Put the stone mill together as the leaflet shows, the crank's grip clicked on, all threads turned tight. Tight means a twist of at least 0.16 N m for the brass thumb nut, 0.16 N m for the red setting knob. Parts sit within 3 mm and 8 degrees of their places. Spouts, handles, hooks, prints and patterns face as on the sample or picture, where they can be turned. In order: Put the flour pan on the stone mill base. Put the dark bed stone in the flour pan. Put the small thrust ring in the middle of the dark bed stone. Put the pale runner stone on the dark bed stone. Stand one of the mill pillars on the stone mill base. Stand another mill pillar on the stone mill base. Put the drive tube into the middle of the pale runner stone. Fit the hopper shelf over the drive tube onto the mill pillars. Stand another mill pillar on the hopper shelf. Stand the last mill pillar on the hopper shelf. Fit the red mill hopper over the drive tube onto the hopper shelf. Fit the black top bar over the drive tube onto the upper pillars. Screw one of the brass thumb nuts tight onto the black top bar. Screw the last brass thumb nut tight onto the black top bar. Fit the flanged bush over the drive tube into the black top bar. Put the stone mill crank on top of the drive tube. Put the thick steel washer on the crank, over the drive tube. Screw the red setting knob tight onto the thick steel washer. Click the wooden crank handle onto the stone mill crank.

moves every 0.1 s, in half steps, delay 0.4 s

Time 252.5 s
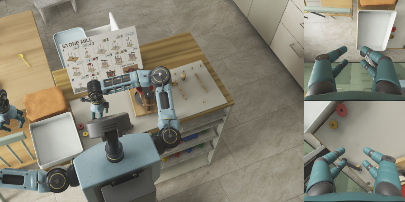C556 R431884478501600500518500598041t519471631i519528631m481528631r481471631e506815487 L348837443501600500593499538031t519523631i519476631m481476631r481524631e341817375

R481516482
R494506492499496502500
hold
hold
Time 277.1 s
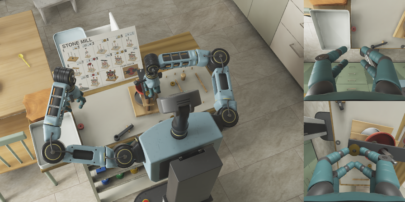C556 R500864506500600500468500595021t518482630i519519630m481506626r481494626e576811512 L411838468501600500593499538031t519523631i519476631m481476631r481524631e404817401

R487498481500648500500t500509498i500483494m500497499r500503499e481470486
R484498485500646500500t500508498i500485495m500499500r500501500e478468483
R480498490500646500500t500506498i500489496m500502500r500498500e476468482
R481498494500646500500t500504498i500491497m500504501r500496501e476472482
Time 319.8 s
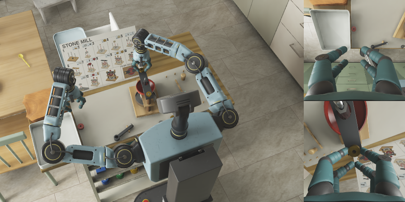C556 R486864546500600500400500499020t518481631i519518630m481507626r481494627e551807504 L411837468501600500593499538031t519523631i519476631m481476631r481524631e404817401

R485500487500366500500t500495500i500504500m500505500r500495500
R486498483500362500500t500496500
R489498480500360500500i500501500m500505501r500495501
R494498477500360500500m500508503r500491503
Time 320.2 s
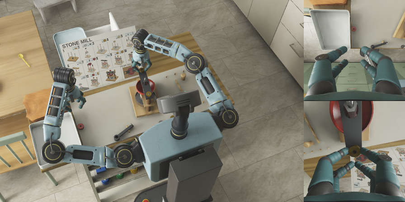C556 R485865546500600500406500467024t519480631i519520631m481508627r481493627e549808503 L411837468501600500593499538031t519523631i519476631m481476631r481524631e404817401

R499498477500358500500i500501500m500509503r500490503
R503498476500360500500m500509503r500490503
R509498476500360500500
R513498477500360500500m500504501r500496501
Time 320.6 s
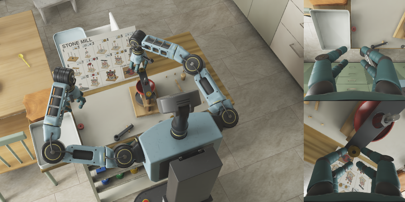C556 R482865543500600500460500408031t519476631i519523631m481513627r481488627e548809503 L411837468501600500593499538031t519523631i519476631m481476631r481524631e404817401

R518498480499358502500
R520498483499358502500e526498512
R524498489500360500500r500499500
R525498493500360500500
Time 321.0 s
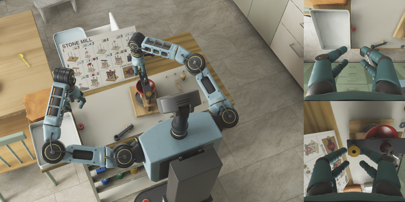C556 R482864539500600500542500409032t519476631i519524631m481522630r481478630e552809505 L411837468501600500593499538031t519523631i519476631m481476631r481524631e404817401

R524498497500360500500
R525500501500360500500
R525498506500360500500
R522500509500358500500
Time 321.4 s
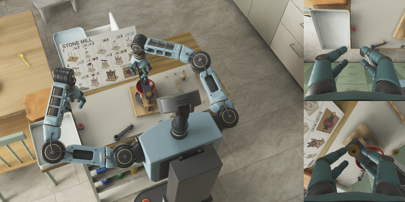C556 R485864537500600500596500471032t519476631i519524631m481523630r481477631e557809507 L411837468501600500593499538031t519523631i519476631m481476631r481524631e404817401

R519498514500358500500
R516498517500358500500
R513498519500360500500e497510503
R509498519500360500500
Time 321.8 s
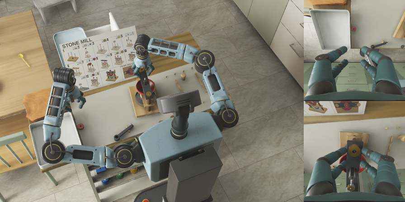C556 R489864537500600500586500551032t519476631i519524631m481523630r481476631e561811510 L411837468501600500593499538031t519523631i519476631m481476631r481524631e404817401

R504498520500360500500
R499498518500362500500t500505500i500496500m500496500r500504500
R497500516502382501500
R497498511502412501500r500504500
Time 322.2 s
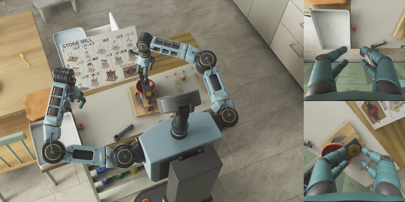C556 R491864540500600500519500598032t519476631i519524631m481523630r481476631e562813510 L411837468501600500593499538031t519523631i519476631m481476631r481524631e404817400

R501500502502468501500t501500500i500500501m500501500r500500501
R506500495500524500500t500505498i500492498m500493498r500508498
R508500486500582500500t500511496i500483494m500485495r500516494
R510498480500618500500t500514495i500478491m500479492r500521491
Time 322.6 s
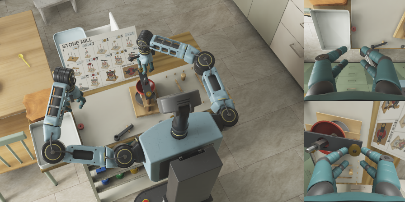C556 R490864544500600500445500584026t519479631i519522631m481520630r481479631e560815510 L411837468501600500593499538031t519523631i519476631m481476631r481524631e404817400

R507498477500638500500m500484493r500515493e511484497
R503498476500644500500t500515495i500478491m500490496r500510496e506482495
R497498476499646502500e500480494
R494498477499648502500e495486494
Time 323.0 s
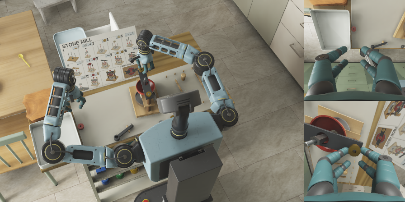C556 R491864543500600500460500592022t519481630i519520631m481512628r481489628e561815511 L411837468501600500593499538031t519523631i519476631m481476631r481524631e404817400

R489498480499648502500r500507497
R486498483500648500500t500513496i500480493m500494498r500505498
R483498488500648500500t500512496i500482493m500496498r500504498
R481498492500648500500t500511497i500483495m500497499r500503499
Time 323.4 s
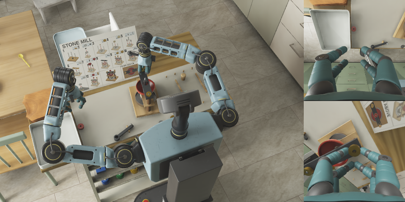C556 R491864539500600500543500590021t519482630i519519630m481506626r481494626e562811510 L411837468501600500593499538031t519523631i519476631m481476631r481524631e404817401

R482498499500646500500t500509497i500485495m500499500r500501500
R482498503500646500500t500508497i500487496m500501500r500499500
R483498507500646500500t500507498i500490497m500502501r500497501
R486498512502648501500t500506498i500492497m500504501r500496501e467494484
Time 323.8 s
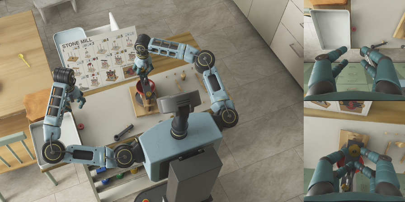C556 R488864537500600500597500525021t519482630i519519631m481506627r481494627e559810508 L411837468501600500593499538031t519523631i519476631m481476631r481524631e404818401

R489498515502648501500i500491497m500503501e467496484
R492498519502648501500t500508498i500489496m500501500r500499500e469500484
R498500520500646500500t500510497i500486495m500496499r500503499e473506486
R502498520500646500500t500511496i500483494m500493497r500506497
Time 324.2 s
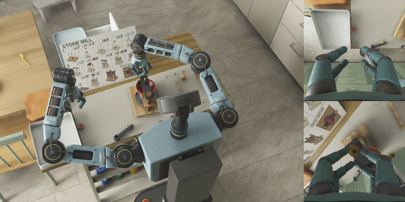C556 R484864537500600500587499451022t519481631i519519631m481508627r481493627e555810507 L411837468501600500593499538031t519523631i519476631m481476631r481524631e404817401

R509498519500646500500r500506498
R513498519502646501500t500509497i499485495m500498499r500502499
R516498515502646501500t500508498i499487496m500501501r500500501
R521498515502646501500t500507498i499488496m500502501r500499501
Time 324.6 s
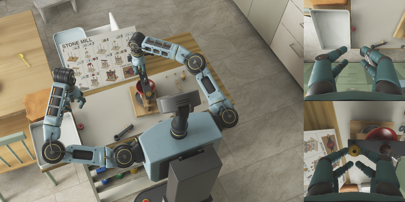C556 R482864541500600500518500402022t518481631i519520631m481509628r481491628e550809504 L411838468501600500593499538031t519523631i519476631m481476631r481524631e404817401

R524498509500648500500i499489496m500502501r500498501
R525500506500644500500t500506498i499491497m500503501r500497501
R523500501500624500500t501505498i499492497m500504501r500496501
R519498499500594500500t501505499i499493498m500504501r500496501
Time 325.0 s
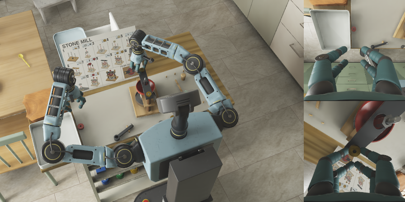C556 R483864545500600500428500430022t518481631i519520631m481507627r481493627e549808503 L411837468501600500593499538031t519523631i519476631m481476631r481524631e404817401

R513498498499558502500t500506498i499490497m500501500r500499500
Rt500509497i499486495m500495498r500505498
Rt500512496i499482493m500491496r500509496
Ri499481493r500509496
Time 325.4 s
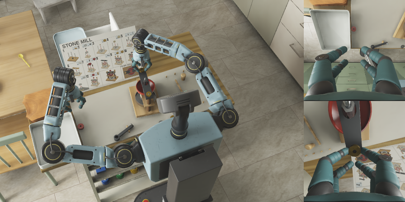C556 R486864546500600500400500496023t518481631i519520631m481510628r481490628e551806504 L411837468501600500593499538031t519523631i519476631m481476631r481524631e404817400

Ri499482493m500495498r500505498
R502498499500496500500t500508498i499487496m500498500r500502500
R499498498500476500500t500503499i500496499m500499500r500501500
R494498498500448500500t500499500i500501500m500501500r500499500
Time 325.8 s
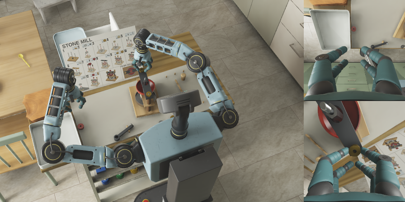C556 R488864546500600500402500521022t519482630i519520631m481507627r481493627e553805504 L411837468501600500593499538031t519523631i519476631m481476631r481524631e404817401

R489498497500410500500t500497500i500503500m500503500r500497500
R485500495500380500500t500495500i500505500m500505500r500495500
R482500490500362500500
R484500485500356500500t500498500i500501500m500508502r500492502e481512492
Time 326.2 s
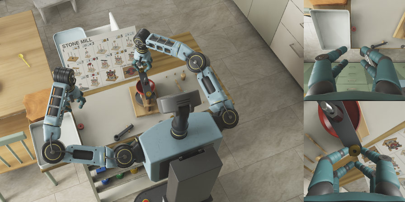C556 R487864546500600500402500518022t519482631i519520631m481507627r481493627e552806504 L411837468501600500593499538031t519523631i519476631m481476631r481524631e404817401

R487498481502354501500t500499500m500510503r500490503
R490498478502352501500m500510503r500490503
R495498475502352501500i500501500m500508502r500492502
R501500475500354500500i500501500
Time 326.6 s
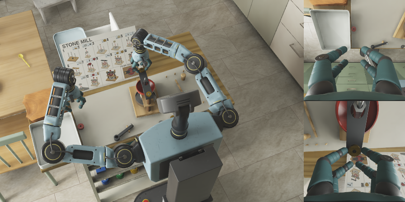C556 R484864545500600500415500447032t519477631i519524631m481511627r481489627e549809504 L411838468501600500593499538031t519523631i519476631m481476631r481524631e404817401

R506500475500354500500m500503501r500497501
R511500476500354500500r500498501
R515500479500352500500
R518498480500352500500m500501500
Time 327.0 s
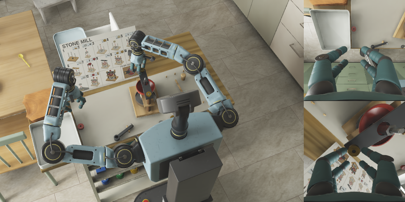C556 R482864542500600500486500401032t519476631i519524631m481522630r481479630e550809504 L411837468501600500593499538031t519523631i519476631m481476631r481524631e404817401

R522498484500352500500
R524498489500354500500e526502512
R526500495500354500500e524504511
R527500500500354500500
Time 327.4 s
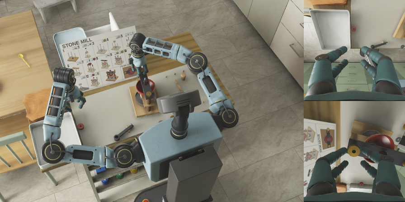C556 R483864539500600500559500419032t519476631i519525631m481524631r481476631e553809506 L411837468501600500593499538031t519523631i519476631m481476631r481524631e404817401

R526500504500354500500
R525498508500354500500
R521498513500352500500
R518498518500352500500
